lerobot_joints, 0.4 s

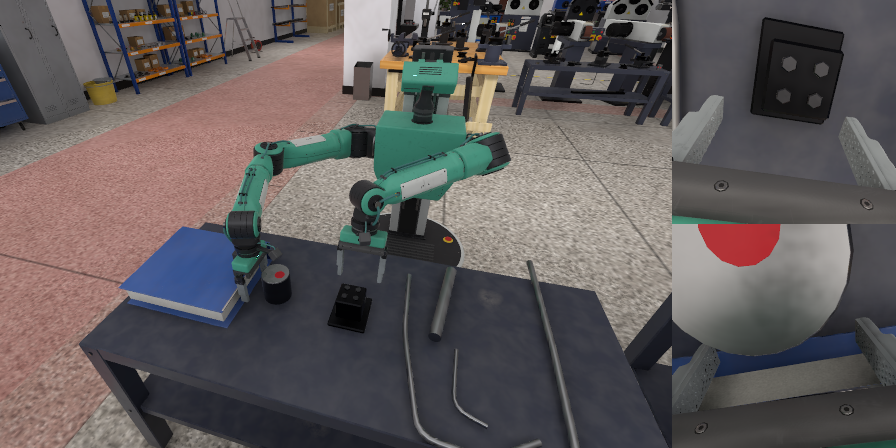R joints 97 38 -101 57 98 -88 108, 753 -388 612, -2 0 -100, 100 0 -2, 110. L joints 114 -6 -118 53 118 -74 52, 732 -85 707, 21 0 -98, 0 -100 0, 94. Torso joints 242. Camera 1373 30 1317, -79 -22 -57, -27 96 0
{"right_j1.pos": 96.9, "right_j2.pos": 38.2, "right_j3.pos": -100.7, "right_j4.pos": 56.9, "right_j5.pos": 98.0, "right_j6.pos": -88.3, "right_j7.pos": 108.0, "right_grip.pos": 100, "left_j1.pos": 113.6, "left_j2.pos": -6.0, "left_j3.pos": -118.1, "left_j4.pos": 52.8, "left_j5.pos": 117.7, "left_j6.pos": -74.4, "left_j7.pos": 52.4, "left_grip.pos": 85, "t1.pos": 241.6}

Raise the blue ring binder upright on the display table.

{"right_j1.pos": 96.2, "right_j2.pos": 40.6, "right_j3.pos": -99.9, "right_j4.pos": 51.7, "right_j5.pos": 97.2, "right_j6.pos": -88.9, "right_j7.pos": 100.5, "right_grip.pos": 100, "left_j1.pos": 121.8, "left_j2.pos": 7.1, "left_j3.pos": -118.5, "left_j4.pos": 75.8, "left_j5.pos": 117.0, "left_j6.pos": -71.4, "left_j7.pos": 59.3, "left_grip.pos": 85, "t1.pos": 241.2}
